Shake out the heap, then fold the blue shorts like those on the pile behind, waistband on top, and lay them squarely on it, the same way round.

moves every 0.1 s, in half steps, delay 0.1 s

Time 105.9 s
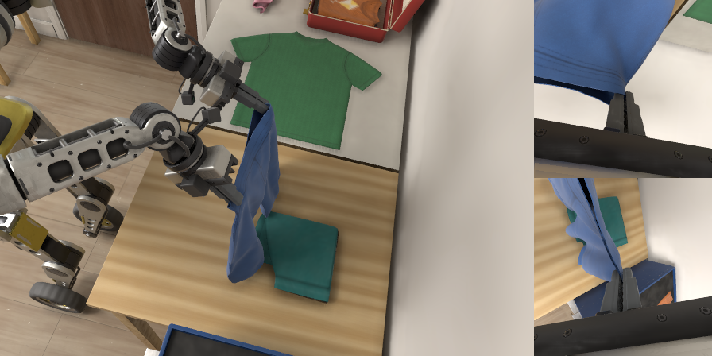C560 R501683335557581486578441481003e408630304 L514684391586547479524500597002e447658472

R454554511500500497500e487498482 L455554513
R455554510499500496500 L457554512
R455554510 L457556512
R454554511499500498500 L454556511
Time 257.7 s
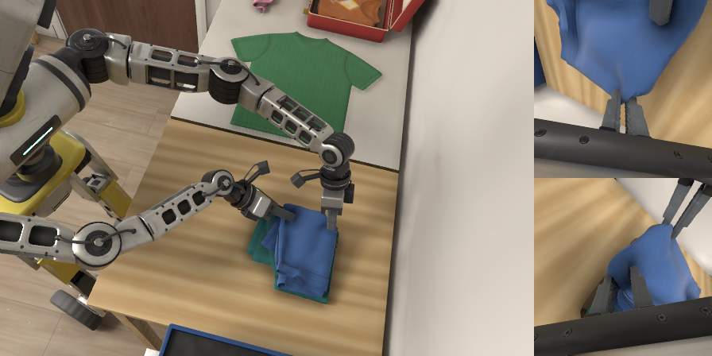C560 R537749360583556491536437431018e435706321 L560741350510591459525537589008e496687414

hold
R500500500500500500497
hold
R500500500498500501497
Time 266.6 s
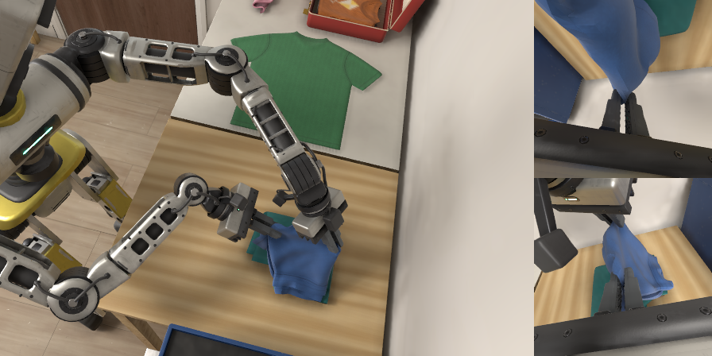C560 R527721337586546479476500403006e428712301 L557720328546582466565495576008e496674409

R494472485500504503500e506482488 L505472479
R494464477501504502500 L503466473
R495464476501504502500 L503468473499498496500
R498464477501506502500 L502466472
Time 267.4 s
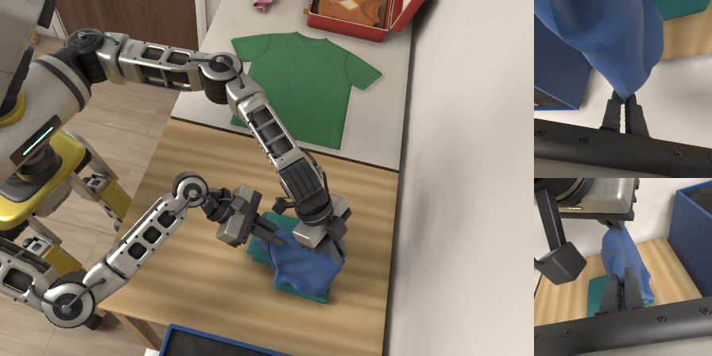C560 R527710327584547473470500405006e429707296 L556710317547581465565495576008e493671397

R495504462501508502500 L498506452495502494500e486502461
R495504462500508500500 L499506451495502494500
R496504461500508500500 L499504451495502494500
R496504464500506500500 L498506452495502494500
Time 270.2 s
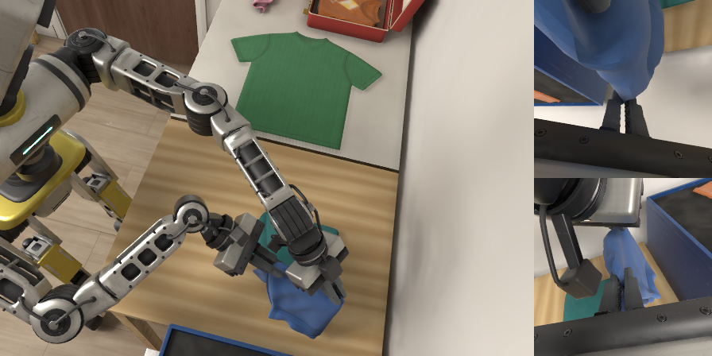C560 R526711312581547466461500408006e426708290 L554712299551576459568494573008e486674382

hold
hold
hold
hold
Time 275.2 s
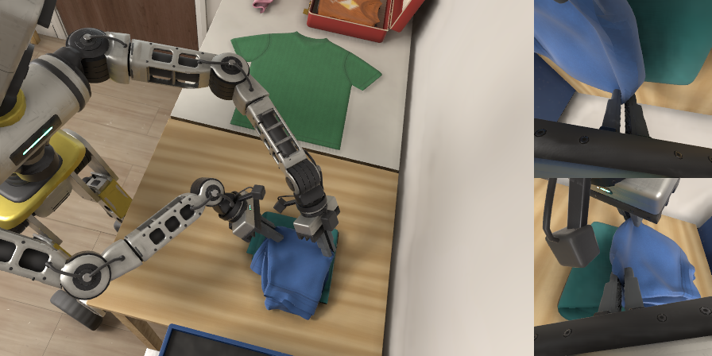C560 R530744345578558478505459409007e432711310 L559745336538579452561518577008e496689419

R506512523491486504500 L514512527494490509500
R506512523492488503500 L513510525491490509500
R506512523494488505500 L513510525491490509500
R506510523494486505500 L514510527491490509500
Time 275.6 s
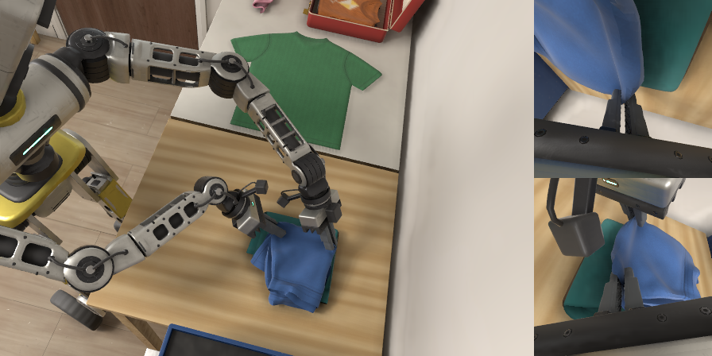C560 R532747349579559482514455412007e433710313 L561747341536579450555526580007e495691422

R505510521494488505500 L513510525493492507497
R502508516495492504500 L509508516496494505500
R499504508498496501500 L506504508
hold
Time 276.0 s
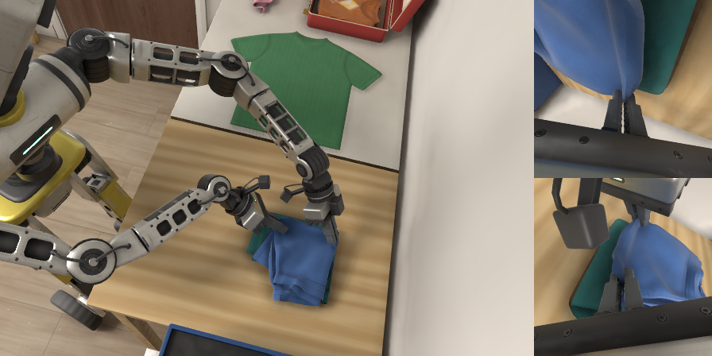C560 R533748351579560484520452415007e433709315 L563748344534578448551531580005e495693424

hold
hold
L504502502500498500507
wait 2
R498502504498498501500 L504502505
R500506510494494502500 L505504511497496502500
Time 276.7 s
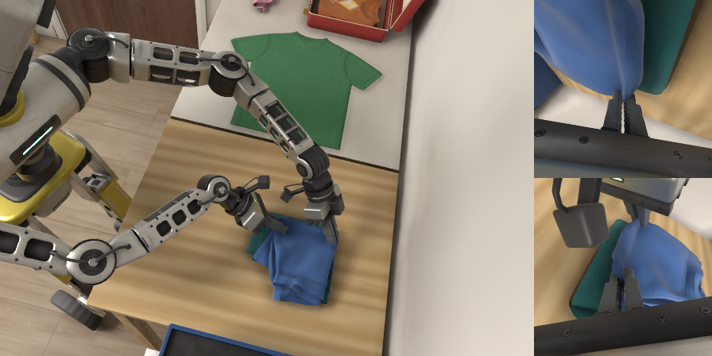C560 R533748351579560484520452415007e433709315 L563748344534578448550531580006e495693424

R501508519490488503500 L507508517495494506500
R501510522488486504500 L507510520493494507500
R501510522488486504500 L507512520493494507500
R501512522488486504500 L507512520493494507500e500506507
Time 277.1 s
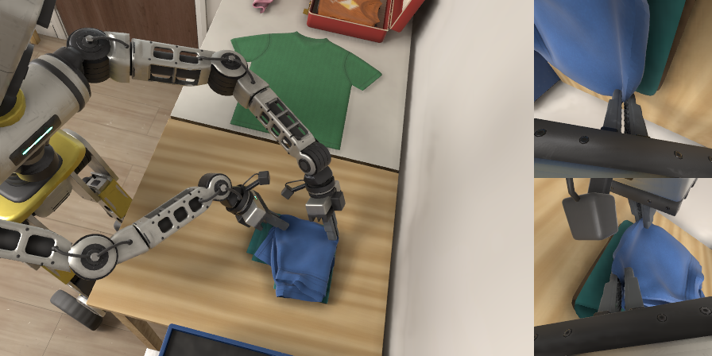C560 R533749354579560486527445421007e434708318 L563749347532577445546538580006e495694427

R501512522488486504500 L507512520493494507500e500504507
R500508517492490503500 L505510514496496505500
R498506511
L504508505
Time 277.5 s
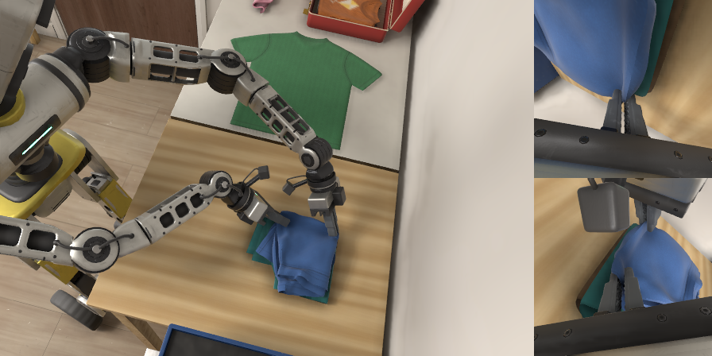C560 R534750357579559486532440427007e434708320 L564750349531576443543543580006e494695428

hold
L502508503501498502507
hold
hold
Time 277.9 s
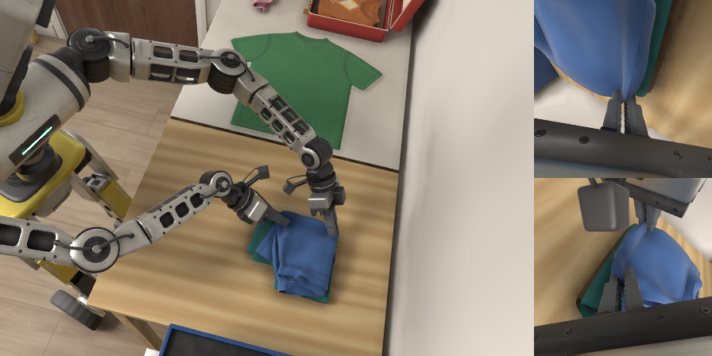C560 R534750357579559486532440427007e434708320 L564750350530576443542543580007e494695428

L504506502502500499500
hold
hold
hold
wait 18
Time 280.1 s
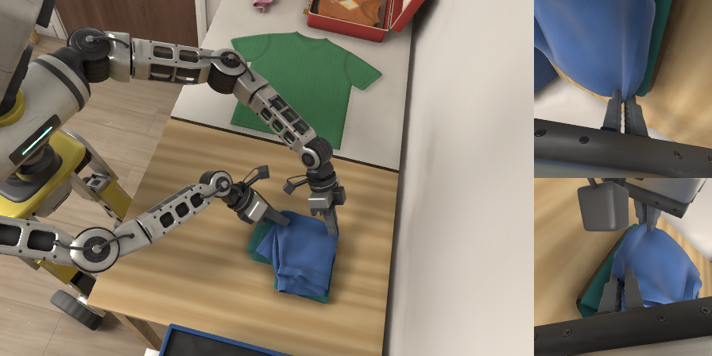C560 R534750357579559486532440427007e434708320 L564750350531576443543542580007e494695428

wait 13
L502506503500498500510
R497506507501498502507 L502506503501498502507
L502506503
R499504508501498502510 L501502502500500500506
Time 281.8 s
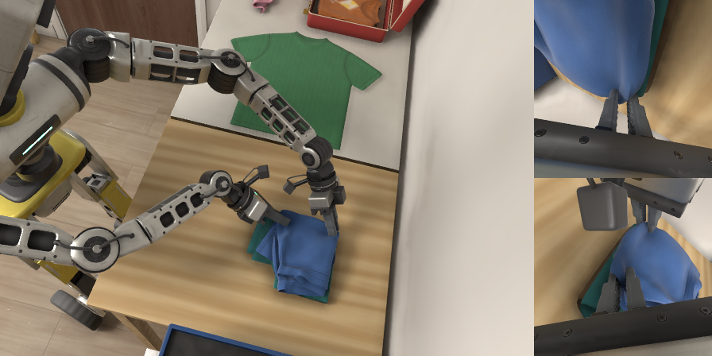C560 R534751357579559487533440427014e434708320 L564751350530577443542542580014e494695428

hold
R500502507 L502502503500500500503
R497498510501500502500 L503498508
R492494513501500502504 L502494513
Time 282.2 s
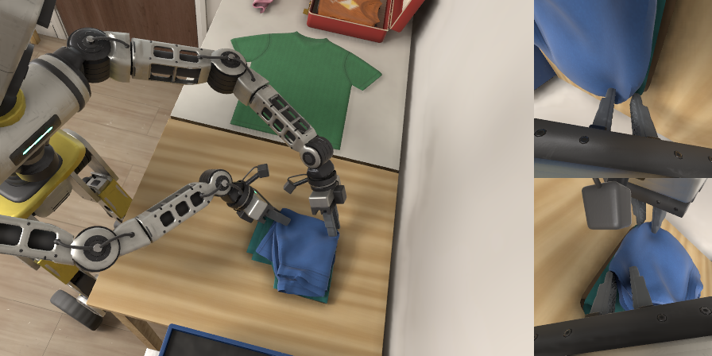C560 R533750359579560487533441427020e434708321 L565751351531576443542542580023e494695429

R491492514 L505492516500498500500
R491492511 L505492516500498500504
R491492511e503494498 L503492515500498500500
R488490511500500500513 L503490515501498502511
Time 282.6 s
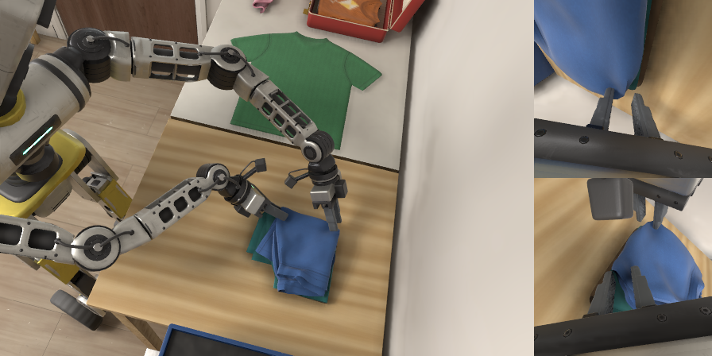C560 R531749362579560488534441427024e435707321 L565749355531576444541543580027e494694432

R476482505506504501500 L502484513505496504500
R463472500511506502512 L499474508509496509511
R455466496514506502500 L495468506510496510500
R455464496515506504511 L495468506510494510512
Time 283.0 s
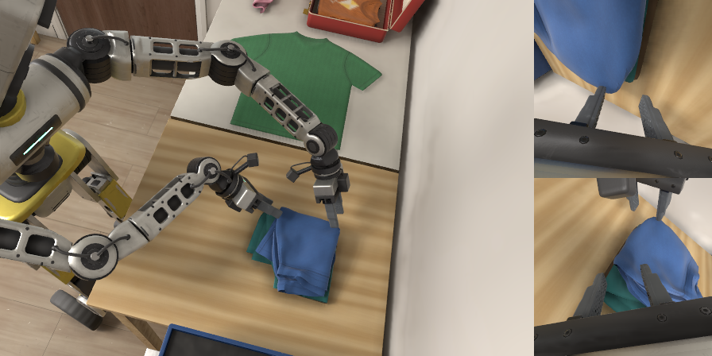C560 R524743362578562489532446422049e434708314 L565744357529581449537540584049e495690432

R456464497515508504500 L496468508511494509500
R456466495515508504508 L496468505511494509506
R453470482515508504500 L494476499509496509500
R451474466515508507509e484502447 L493484493507500507507
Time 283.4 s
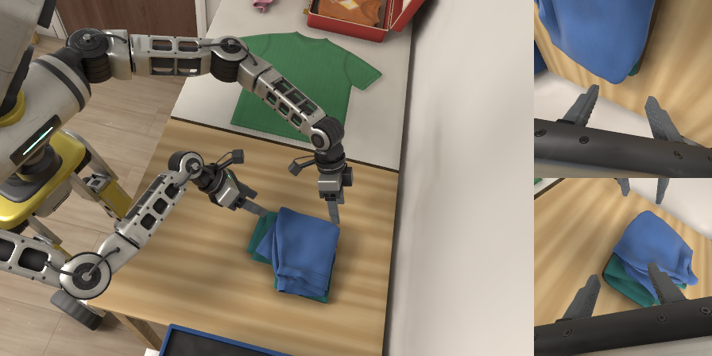C560 R514735360576565492529457414068e432709306 L564737358525586456531536588067e496686429

R451476459516508508500 L493488490507500507500e504484478
R449476458516508508508 L494488492506498508507e504484478
R448478459515508507500 L493486490505500506500e501486482
R449478458515508507508 L493488490506500505506
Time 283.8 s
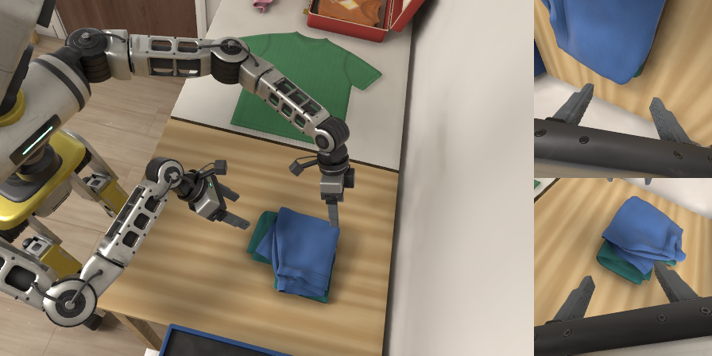C560 R503730352572570496526468409085e427710294 L563735356521589460529533590081e496683425

R451476459516508508500 L493486490506500505500
R449476460516508508509 L493486490507500507507
R449476460516508508500 L493486490507498507500
R449478458514508509508 L493486490506498505507
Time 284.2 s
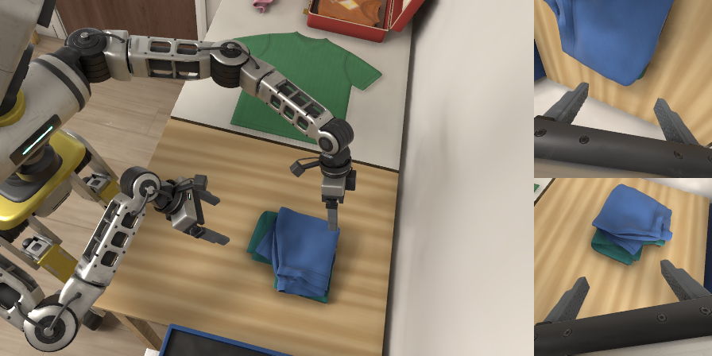C560 R492725343568573501521481404102e420712285 L561731354517592465527530592094e497680419

R451476459514508509500 L493488490505500506500
R453478462515508507500 L494490492505500506500
R471488477 L495492494
R491496491
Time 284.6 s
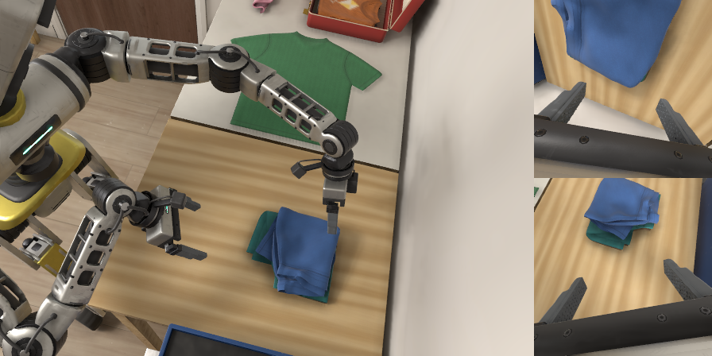C560 R482720335565576504518491402110e414713278 L560729352513594468525528593101e496679415

hold
hold
R500500500 L497504502502486506500
L494508505501472512500
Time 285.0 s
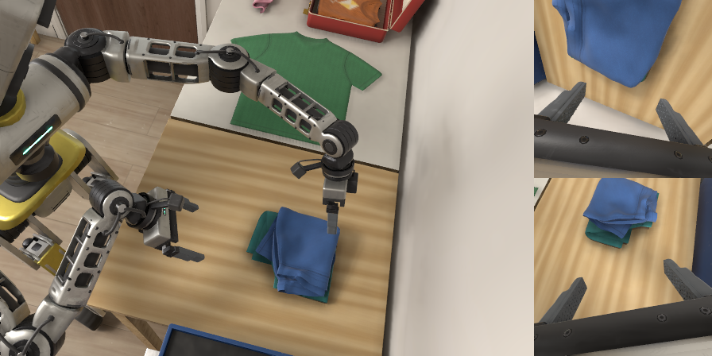C560 R482720335564576504517491402110e414713279 L560729352513594469521528594101e496679415

L491510504501468514500
L492510506501468514503
L491510504502468513500
L491510504502466513500
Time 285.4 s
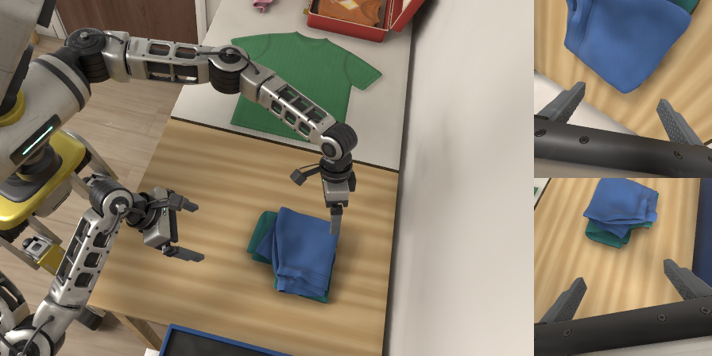C560 R482720336564576504517491402110e414713279 L558731353510596473495528596104e496679414

L491510504501466514500
L492508506501468514500
L492508506501468514500
L491510504502468513500e500494497
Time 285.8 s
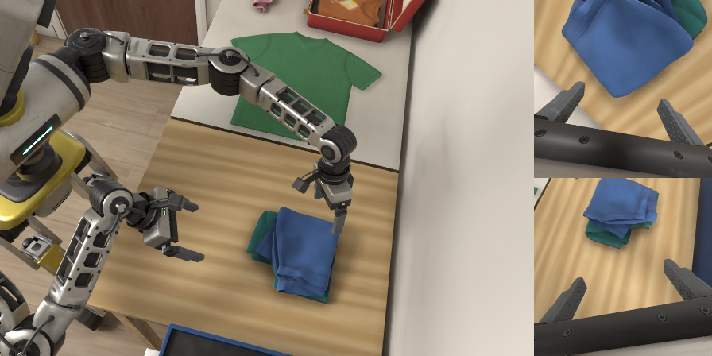C560 R482720336564576504517491402110e414713279 L556733355506597475468525591104e496680414

L491510504502468513503
L491508504501468514500
L489508505501468514500
L491510504501468514500
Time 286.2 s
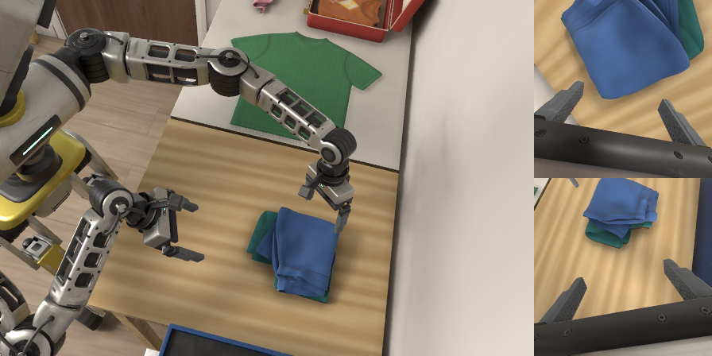C560 R482720336564576504517491402110e415713279 L554735356502597477444520581107e496680413

L491508504501468514500
L491508504502468513500
L491510504502468513500
L490510503501468514503
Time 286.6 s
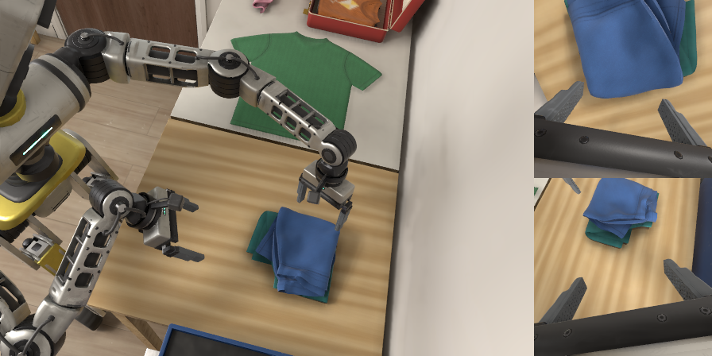C560 R482720336564576504517491402110e415713279 L552737357498598478424512564107e496681413

L490508503501468514500
L491508504501468512500
L491508504501468512500
L492508503501470514500
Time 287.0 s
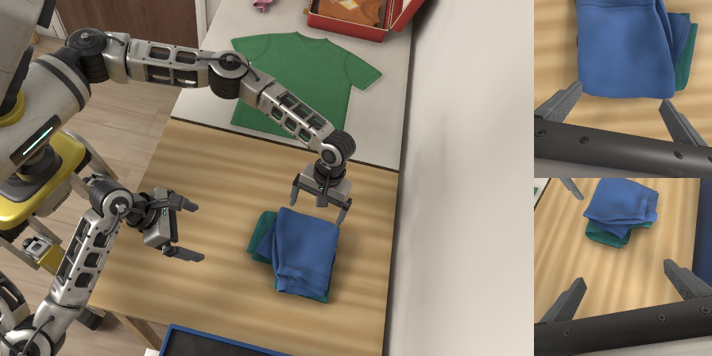C560 R482720336564576504517491402110e415713279 L549739357493597478410504544110e496682414

L495506504500480510500
hold
hold
hold
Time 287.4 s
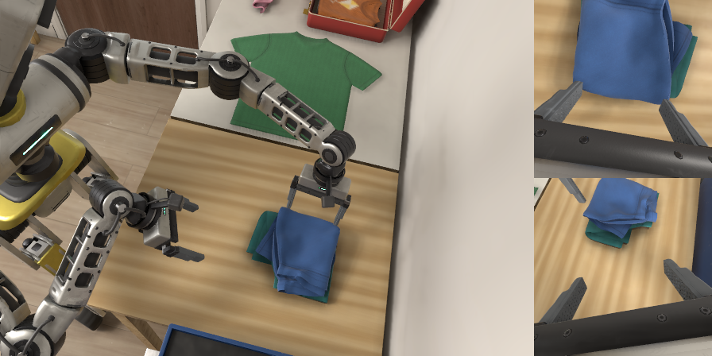C560 R482720336564576504517491402110e415713279 L549740358491597477407500535110e496683414

L499512496506502498500
L499522491509500496500
L496528488511500495500
L499526491509500496500
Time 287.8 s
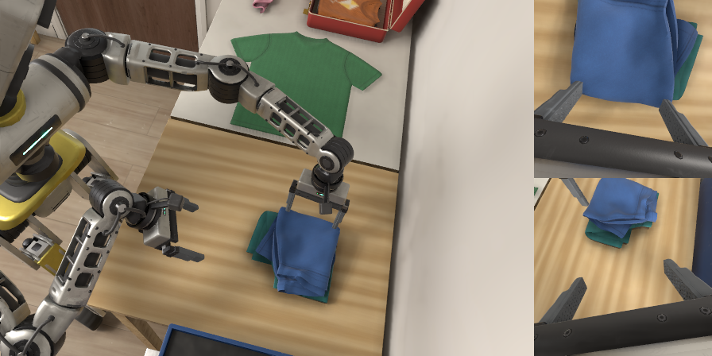C560 R482720335564576504517491402110e415713279 L548744356493598483407500536110e496684411

L498524494506500498500
L499520498503500498500
L500520500502500499500
L500520500
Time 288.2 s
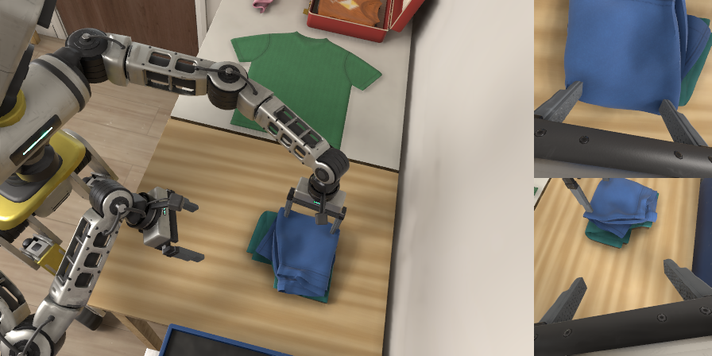C560 R482720336564576504517491402110e415713279 L548749355495599486407500536110e495686408

L500520500e500502493
L500518500502500499500
L500518500
R500500500501500502500 L500520500
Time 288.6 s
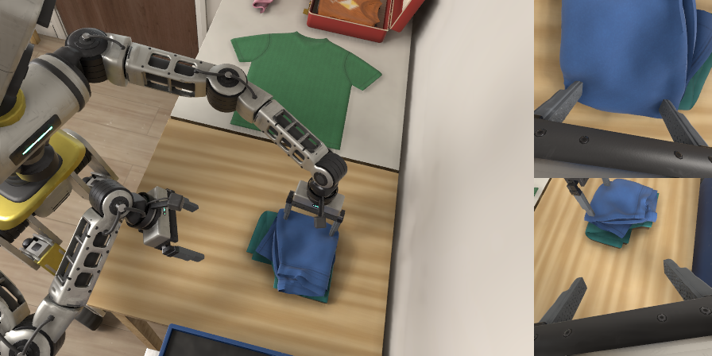C560 R482720336565576504517491402110e414713279 L548752355495599486407501536110e495687407

L500514500
L500512500
hold
hold
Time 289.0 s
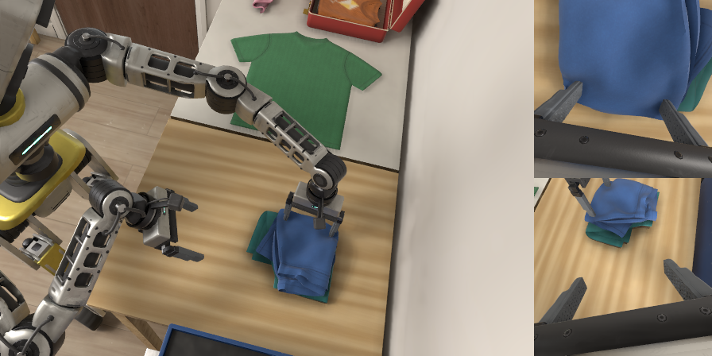C560 R482720336564577505518491402110e415713279 L548753355495599486407501536110e495687407

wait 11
L498512501503500500500
hold
hold
hold
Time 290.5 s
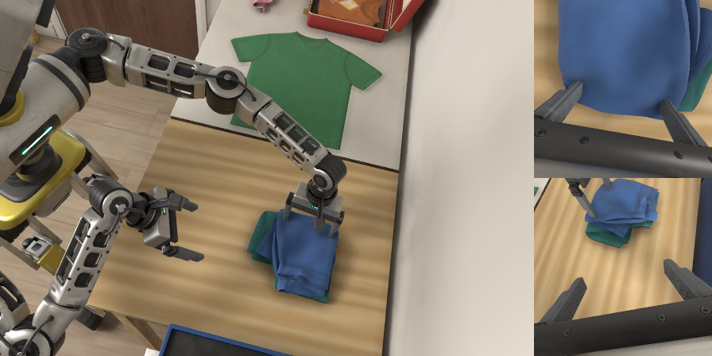C560 R482720336564577505518491402110e415712279 L548753355495599487407500536109e495687406

hold
hold
hold
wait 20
L501500502
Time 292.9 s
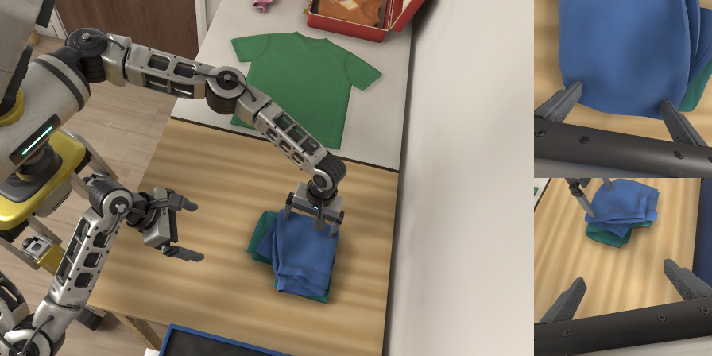C560 R482720336564577505518491402110e415712279 L548753355495599487407500536109e495687406

L500490503
L500482503
R500500500 L501474502
L501472502
